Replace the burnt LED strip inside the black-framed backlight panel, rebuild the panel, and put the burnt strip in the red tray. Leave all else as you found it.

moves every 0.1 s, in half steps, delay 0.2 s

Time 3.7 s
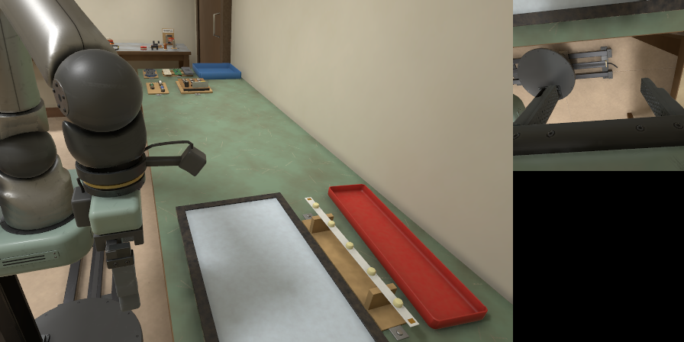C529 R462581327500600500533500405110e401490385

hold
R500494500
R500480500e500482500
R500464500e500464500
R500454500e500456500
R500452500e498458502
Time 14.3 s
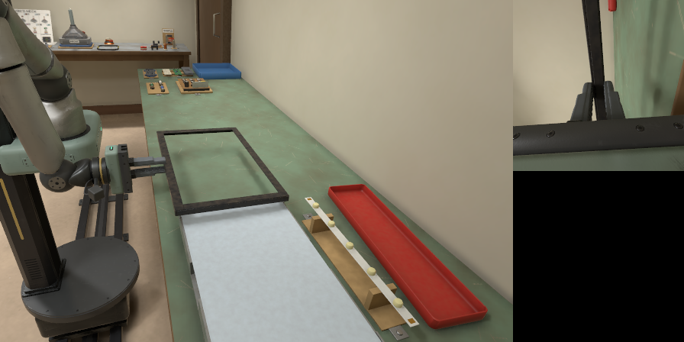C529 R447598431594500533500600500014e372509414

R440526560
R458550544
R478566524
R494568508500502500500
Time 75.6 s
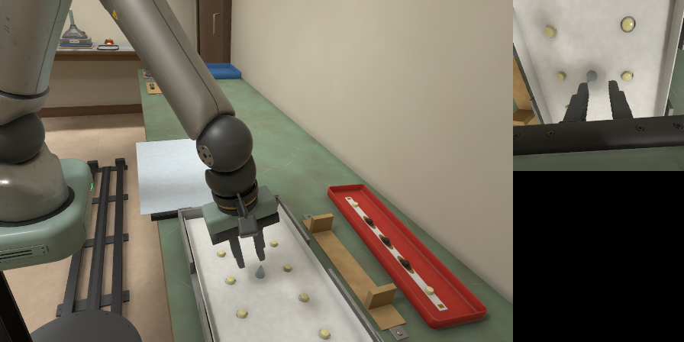C529 R502602355524597509409526469026e430482380

R470490488512498464500
R470492490514500466500
R470492488514500464500
R470490488512500462500
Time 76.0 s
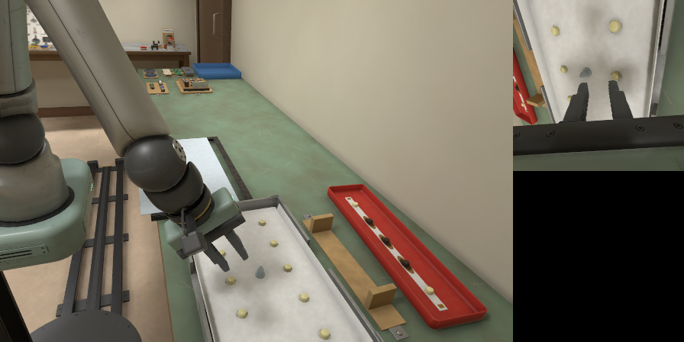C529 R495601353549585517419552472026e416479367

R470490486512500462500
R470490488512500464500
R468492490512500464500
R468494492512500464500
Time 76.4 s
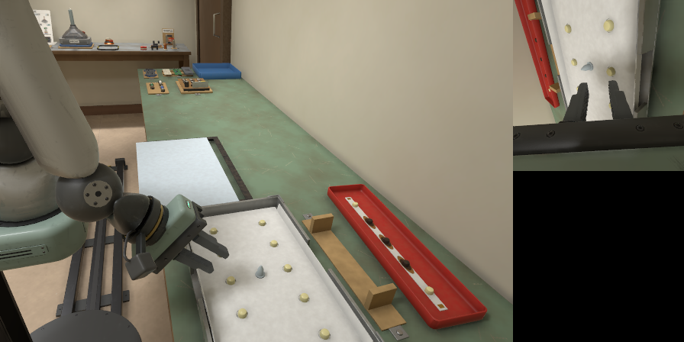C529 R488599350570567524437574478026e408480357

R468498492512500464500
R452506496512498464488
R428518498512498464500
R414528500514500464500
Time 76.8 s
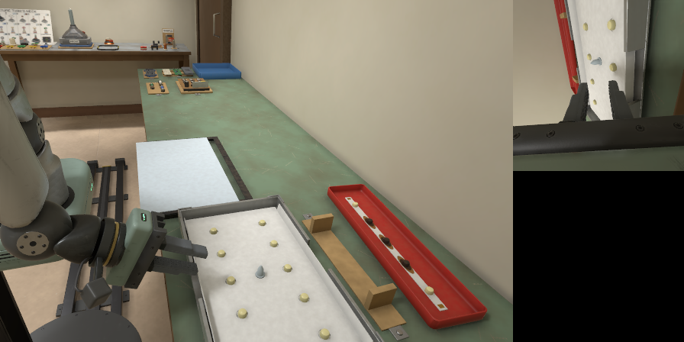C529 R481597348586543529460590486026e406486344

R412536506514500464500
R420536508512500468500e444614398
R434530508508500474500
R456520506506498482500
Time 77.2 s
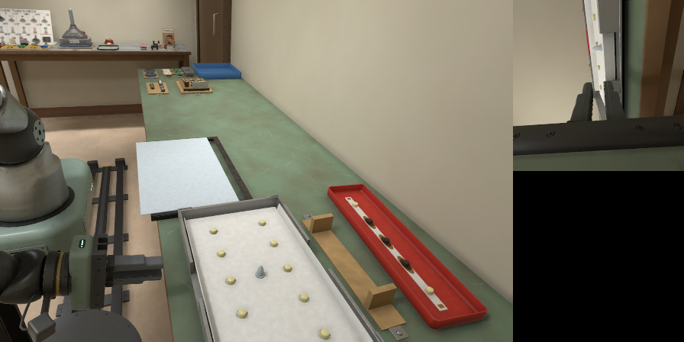C529 R463603348594515532486599495014e398505320

R482510502
R498504500
hold
R502500500500500500500
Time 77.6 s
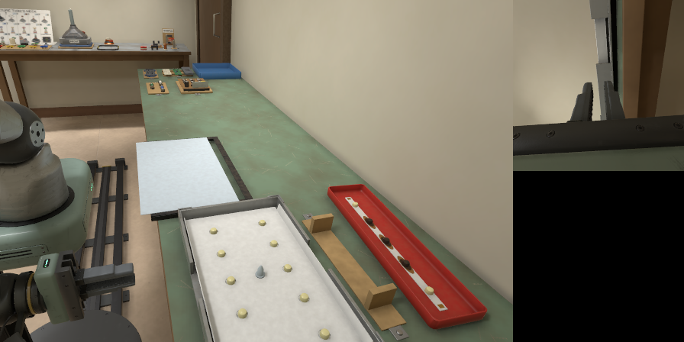C529 R453607349595500532500600500014e390520309

B500503500
B500509500
B500518500
B500528500
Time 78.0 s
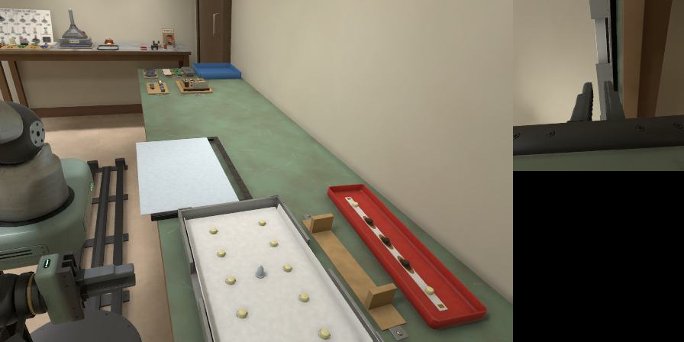C529 R453608350595500533500600500014e390520310

B500538500
B500546501
B500552501
B501557500
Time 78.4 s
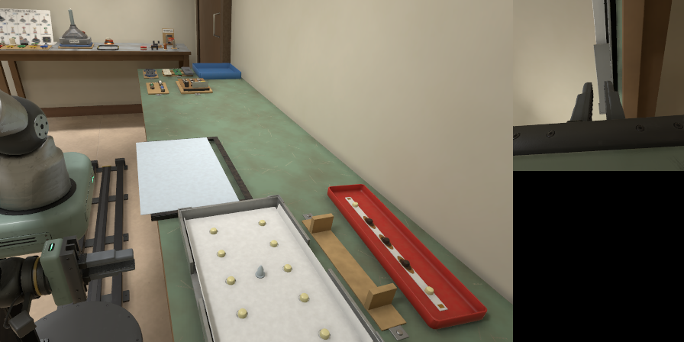C529 R449608361595500533500600500014e386520321

B501561500
R500500502 B500565501
B500567501
B500567500
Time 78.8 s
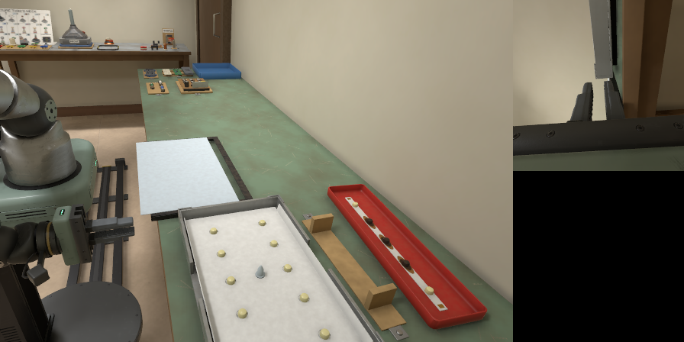C529 R443608381594500533500600500014e378520344

B501565500
B501563500
B500559501
B500554501
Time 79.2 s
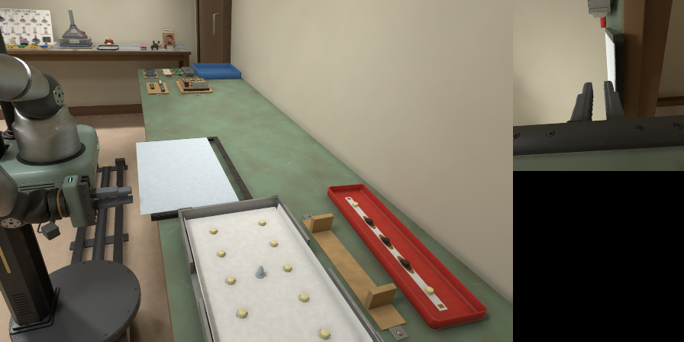C529 R433607409594500533500600500014e369520373

B500547500
B500540500
B501532500
B501523500
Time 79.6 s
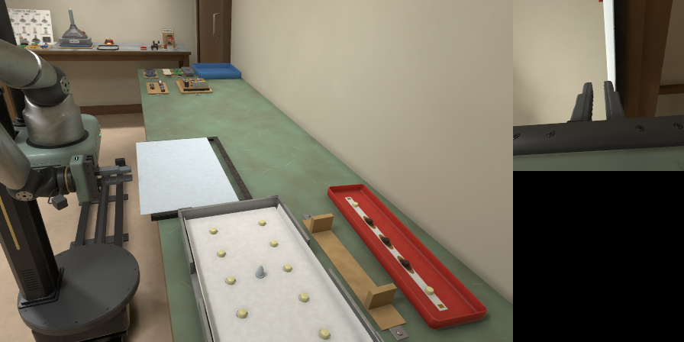C529 R424607436594500533500600500014e361520395

B500513500
hold
hold
hold
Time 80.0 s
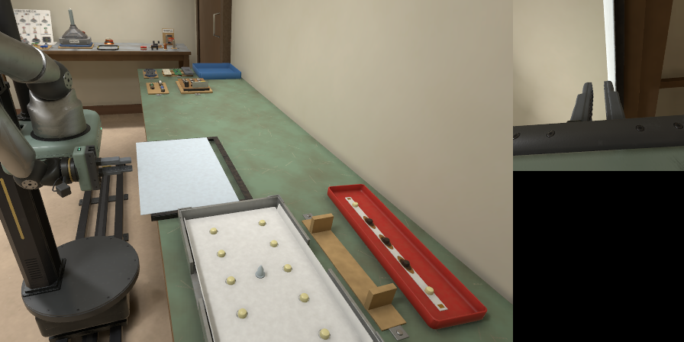C529 R420607446594500533500600500014e357520406

hold
hold
R502512498
R506526494
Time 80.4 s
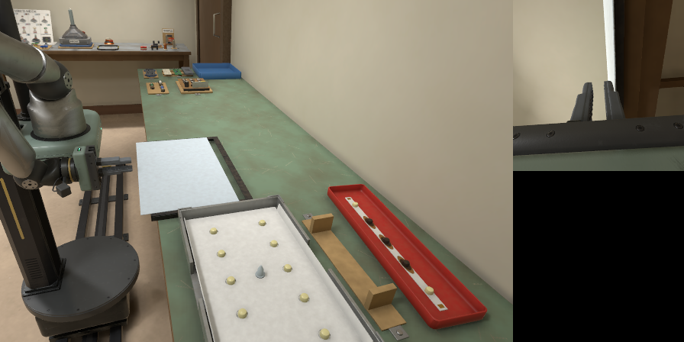C529 R420607446594500533500600500014e357520406

R506528494
R508524496
R516514502
R524504506
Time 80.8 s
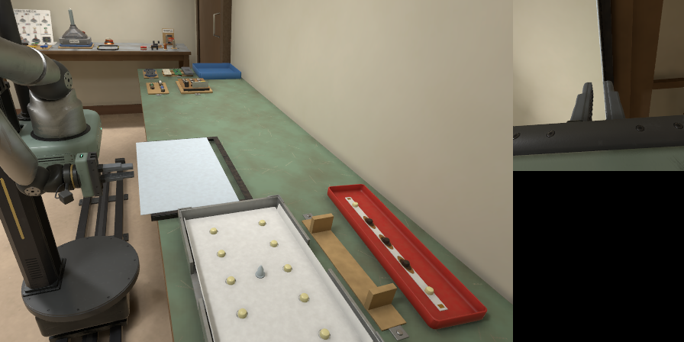C529 R421612445594500533500600500014e358525403

R526500510
R524500510
R516500506
hold
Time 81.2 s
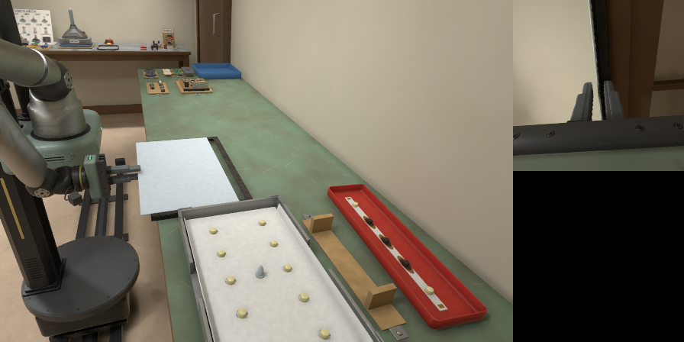C529 R426613446594500533500600500014e362527403

hold
R500500500500502500486
hold
R500500500500500500500
hold
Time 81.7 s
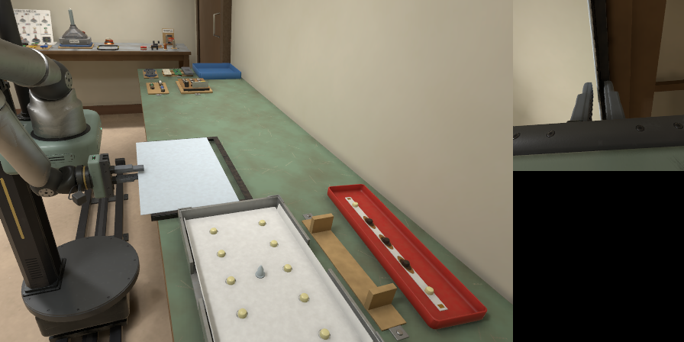C529 R428614447595500533500600500014e363527403

R500498498
R500488498
R500474500
R500460502
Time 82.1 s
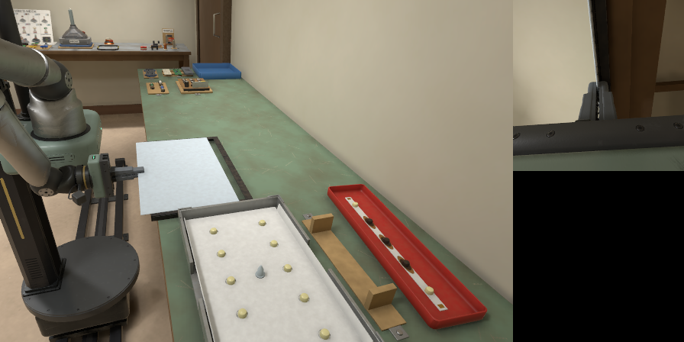C529 R428613447595500532500600500002e363527403

R500450502
R500452500
R500462500
R500476500
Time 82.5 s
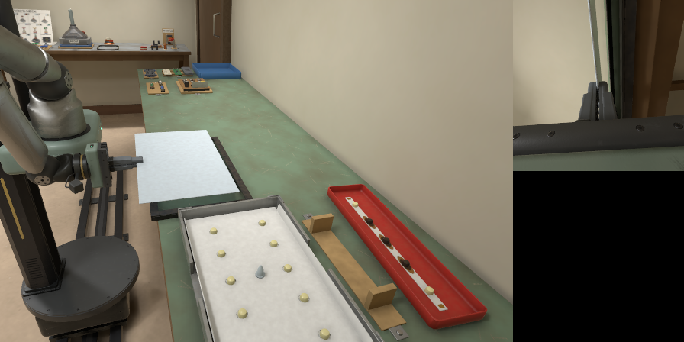C529 R428604447595501532499600500002e362518408

R500488500
hold
hold
hold
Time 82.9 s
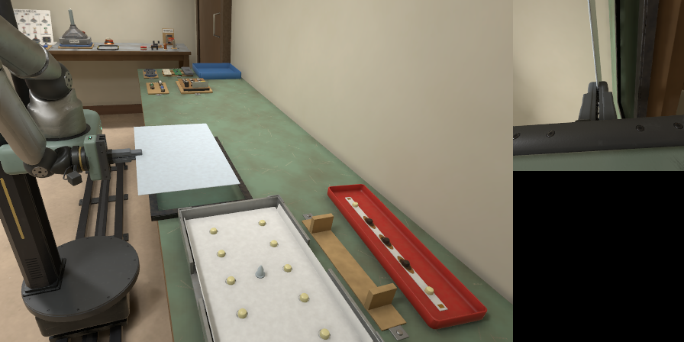C529 R428600447595501533499600500002e362511411

hold
hold
R500500498
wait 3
R512498474
R526498448
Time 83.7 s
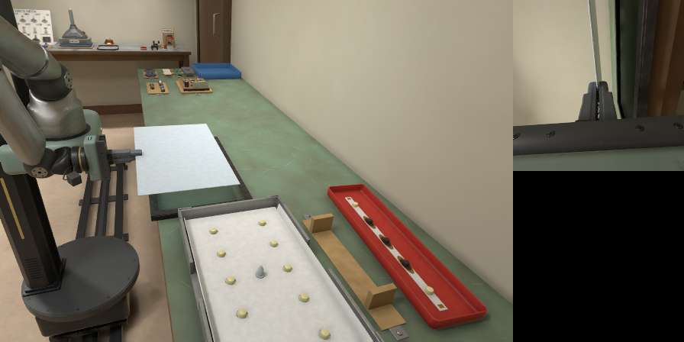C529 R428600447595500533499600500002e362511411

R538500430e504500500
R544500418
R546500412
R548498412
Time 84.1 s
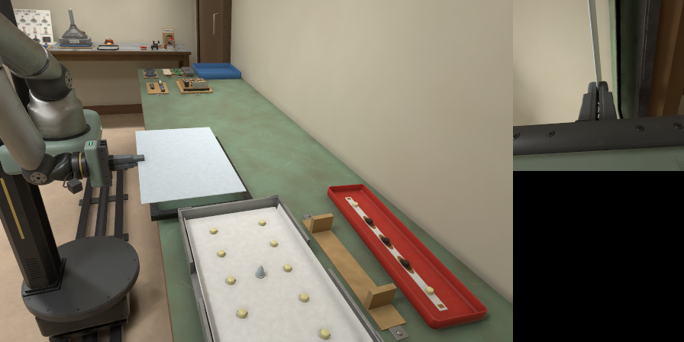C529 R433600437594501533499600500002e363511412

R546498410
R546500410
R546500410
R546500410
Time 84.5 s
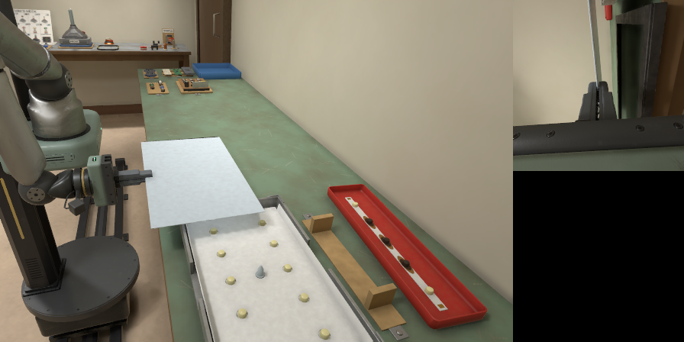C529 R443600417594501533499600500002e366513411

R546500412
R546500412
R546500410
R548500410
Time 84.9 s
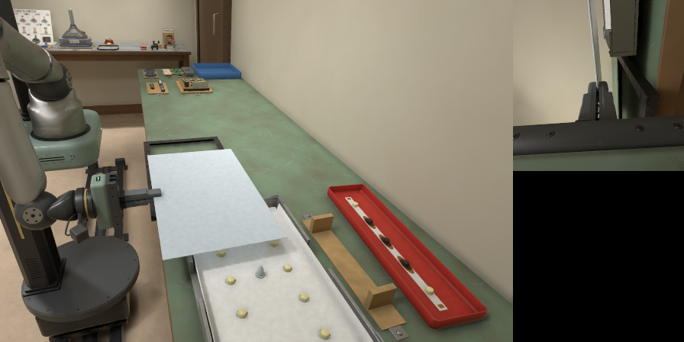C529 R454600398594501533499600500002e370519408

R546500410
R546500410
R546500410
R546500412
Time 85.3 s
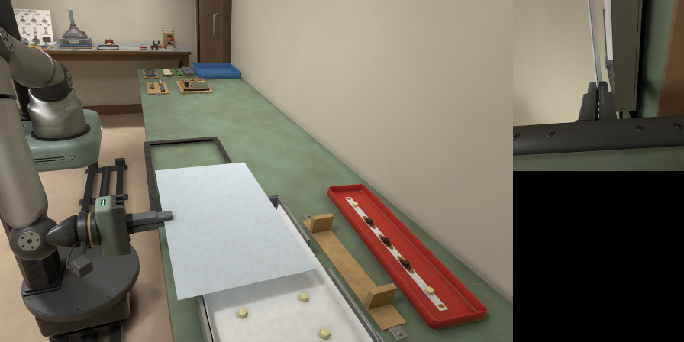C529 R464600378594501533499600500002e376529404

R546500412
R544502414
R536502430
R526502452500502498500
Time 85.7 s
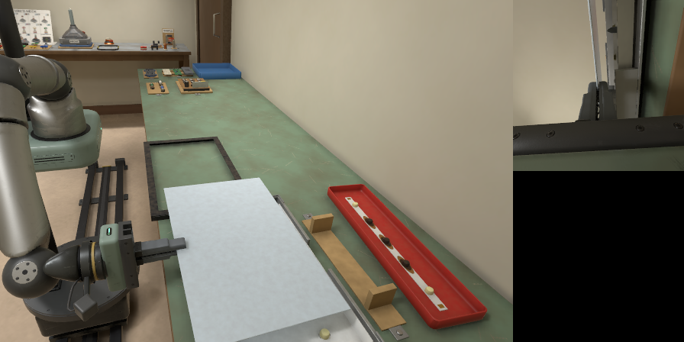C529 R474600358594501533499600500002e382546401

R514506476
R504516492
R498518498
R500516500
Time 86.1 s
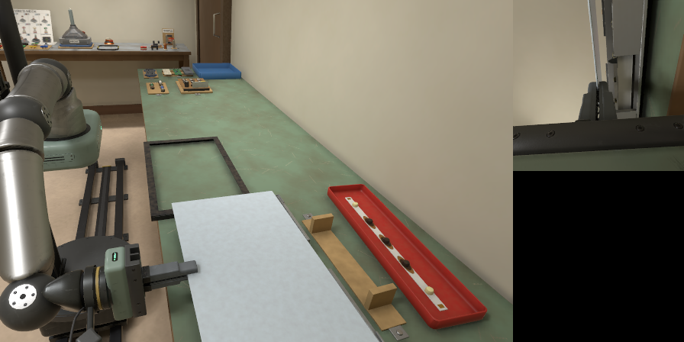C529 R480601347594501533499600500002e387563401

R500510500
hold
hold
R500500500
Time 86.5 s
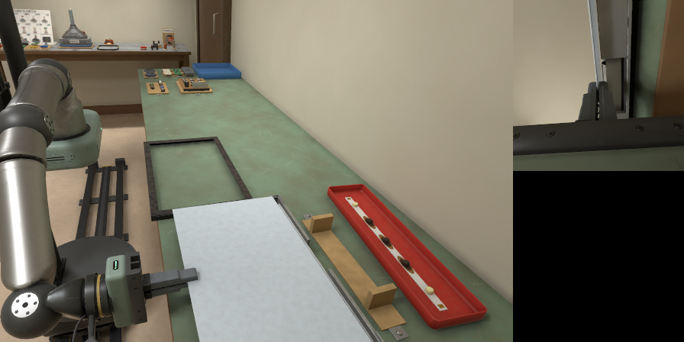C529 R480605347595500533500600500002e387567401

hold
hold
R500500502
hold
R498500502
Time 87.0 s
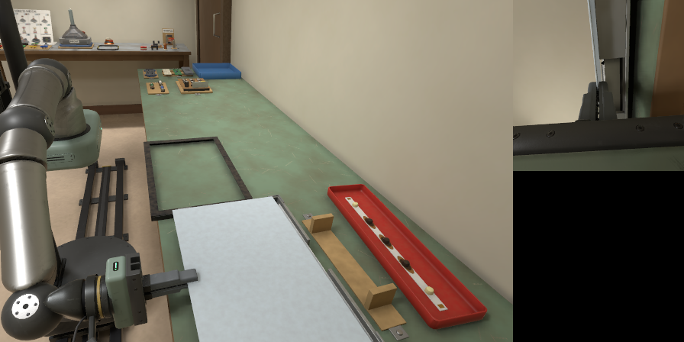C529 R480605347595500533500600500002e387568401

R498498502500500500500
hold
hold
R500500500500500500512
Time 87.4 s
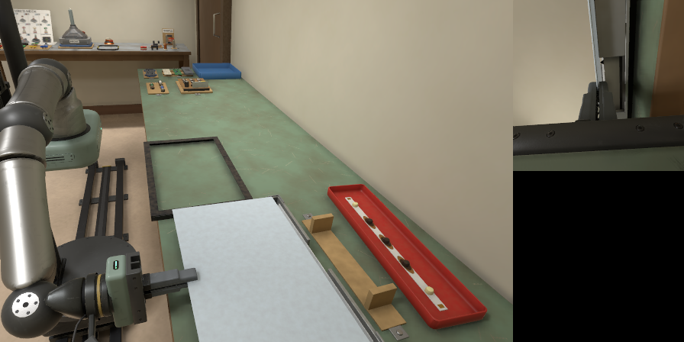C529 R480605347595501532499600500002e387566401

hold
hold
hold
R496500498
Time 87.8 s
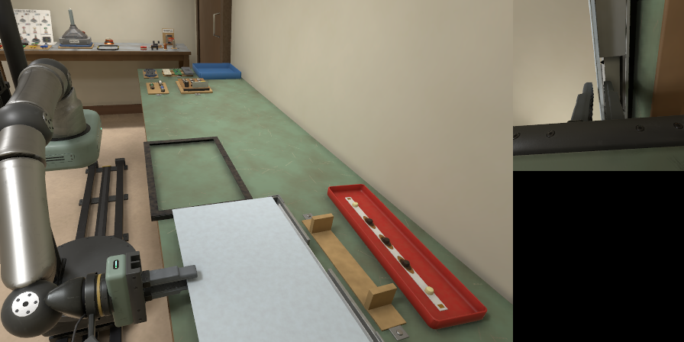C529 R480605347595501532499600500014e387566401

R478502492
R462506486
R474510490
R500514502
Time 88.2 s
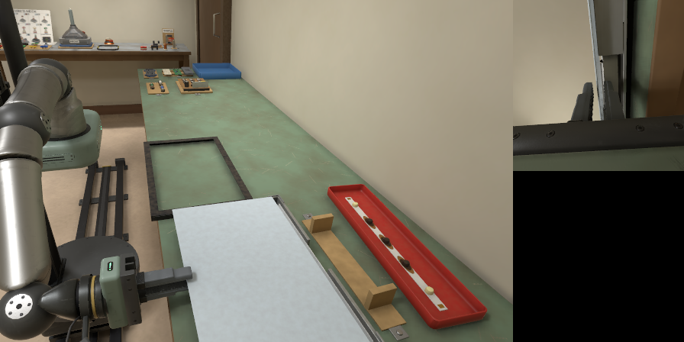C529 R477605346595501532499600500014e386566401

R516512508
R520504506
R520500506
R520500506
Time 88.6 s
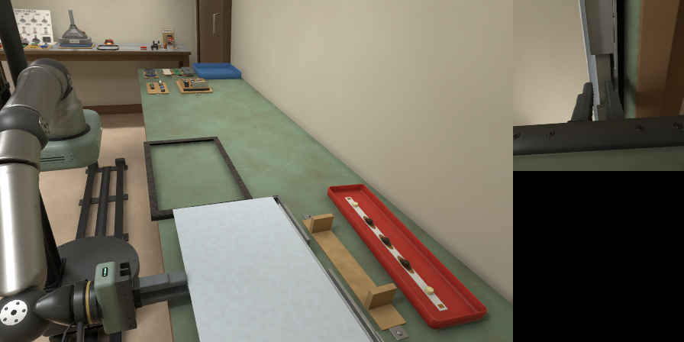C529 R477608346595501532499600500014e385568400

R512500504
hold
hold
hold
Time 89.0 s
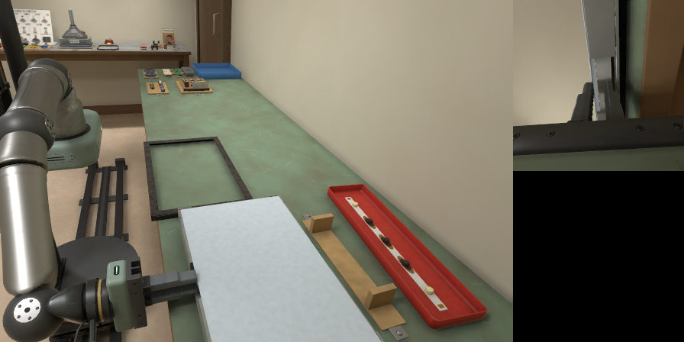C529 R480607347595501533499600500014e387569401

R478500492
R456500490
R450500514
R454502550
R448502576
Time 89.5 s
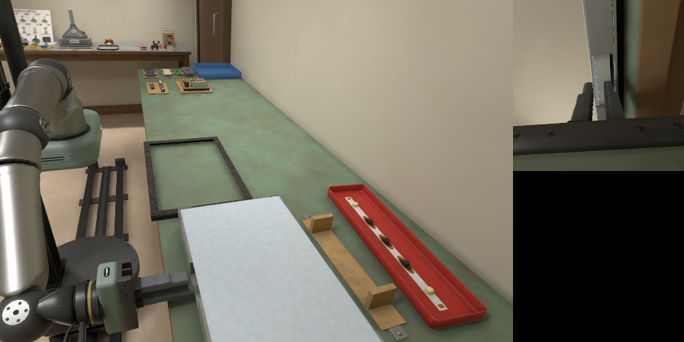C529 R475608346595501532499600500014e384567400

R440504588
R438504592
R438504592e470430510
R440504592
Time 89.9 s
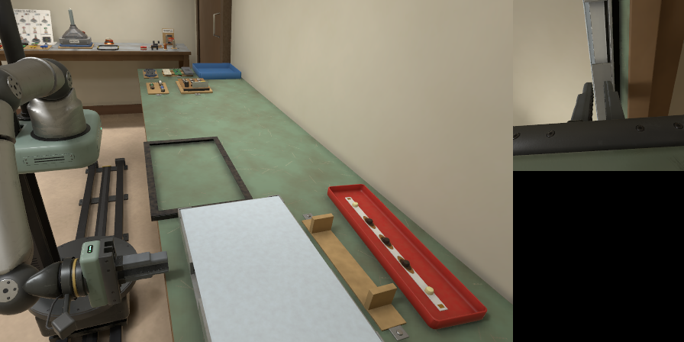C529 R463608361595501532499600500014e375546399

R442506594500498500511
R442506596
R446506598
R450508598
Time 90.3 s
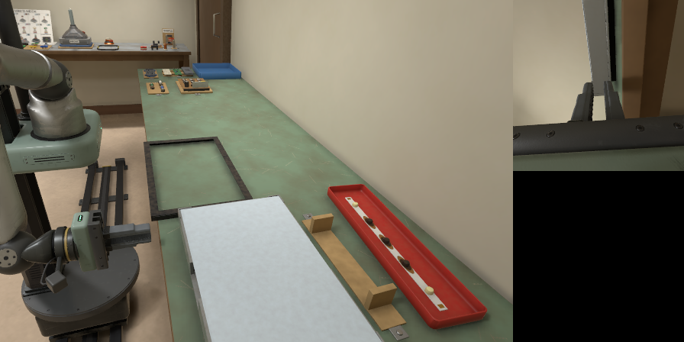C529 R450609381595501532499600500023e368532402

R454508598
R456508600
R458508602
R460508602
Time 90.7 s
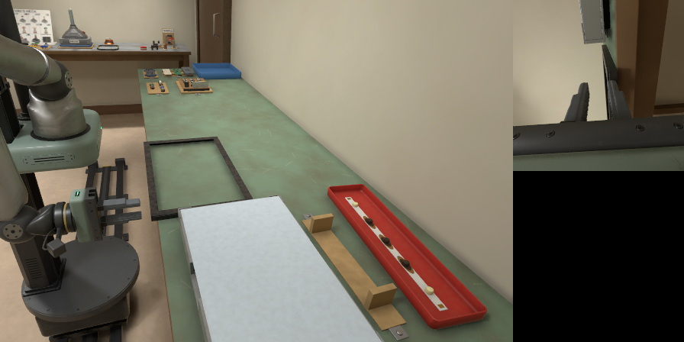C529 R439611403595501532499600500025e363524404

R460508602
R460508602500498498500
R460508598
R466508582
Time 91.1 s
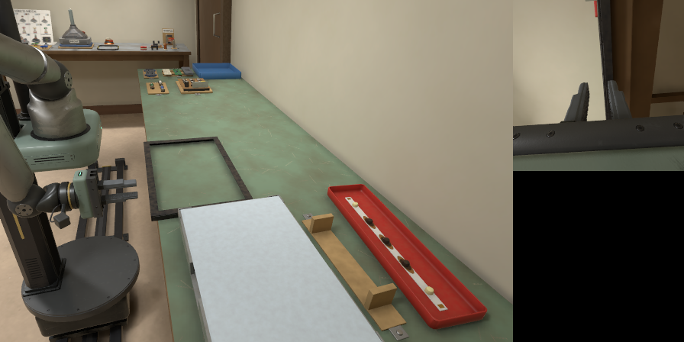C529 R430612425595501532499600500025e360522405

R476506562
R488504534
hold
R500500500
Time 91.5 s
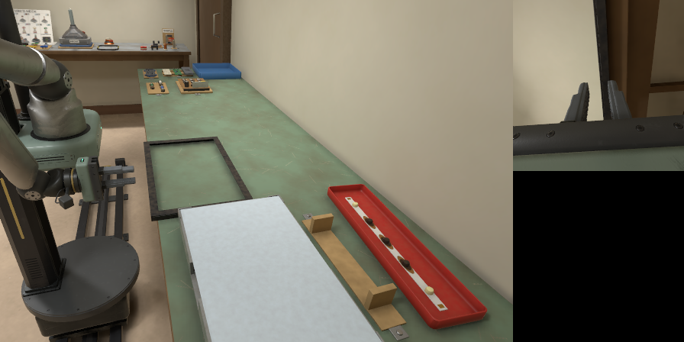C529 R423613442595500532500600500025e358526403

R500500500500500500500
hold
R502502500
R518506506
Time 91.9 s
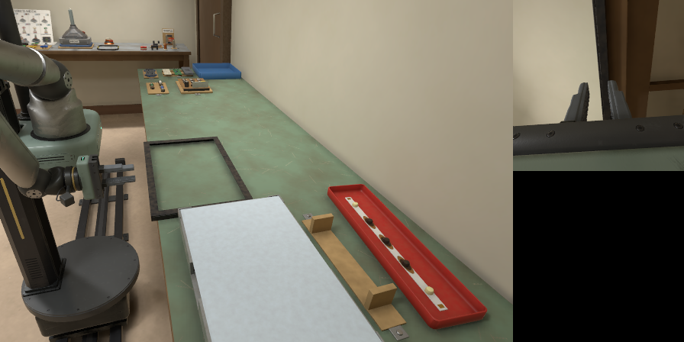C529 R422613445595500532500600500025e358527402

R534512512
R538510512
R532504510
R518502506
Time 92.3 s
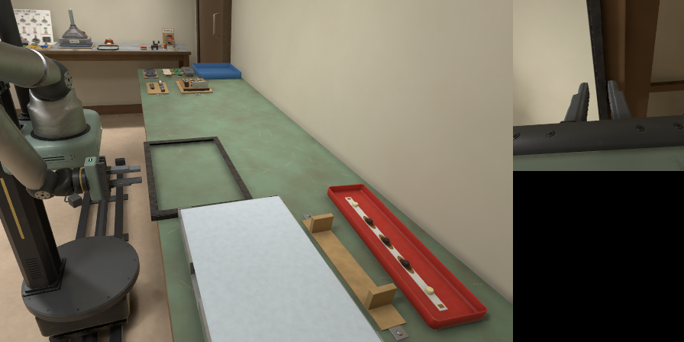C529 R426615446595500532500600500025e361529402

hold
R500500500
R500500500500500500475
hold
